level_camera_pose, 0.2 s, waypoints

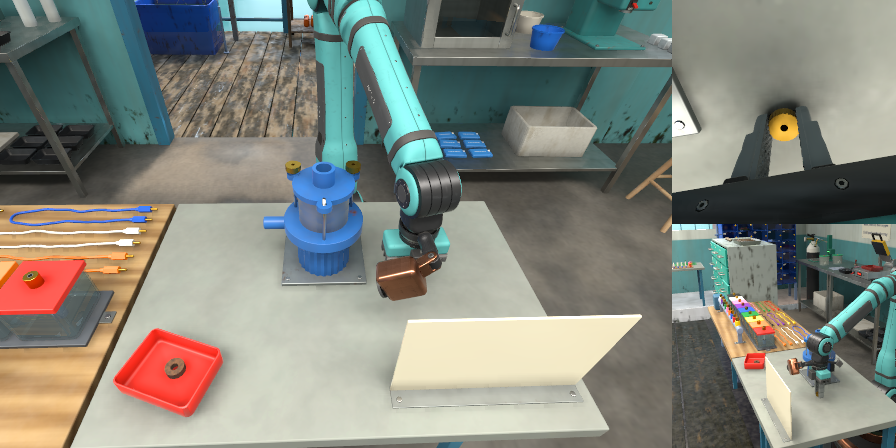R 153 566 473, 0 100 0, 100 0 9, 24. Camera 582, 1 66 75, 100 -2 0
R538642368500600500600500509024

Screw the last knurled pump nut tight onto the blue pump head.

R538626368500600500588500547015
